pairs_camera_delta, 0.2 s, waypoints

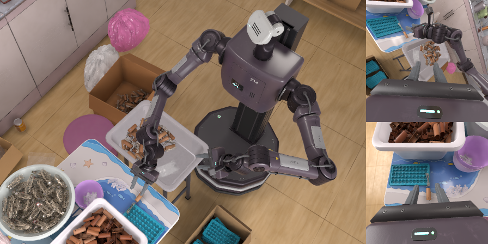R -197 293 1804, -37 82 43, -84 -50 24, 42. L 68 154 1630, -66 3 75, -16 -98 -10, 34. Camera 1842, 5 -49 -87

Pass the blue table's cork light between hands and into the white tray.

R: position x=+0 y=+7 z=+12 | L: position x=+0 y=+7 z=+12
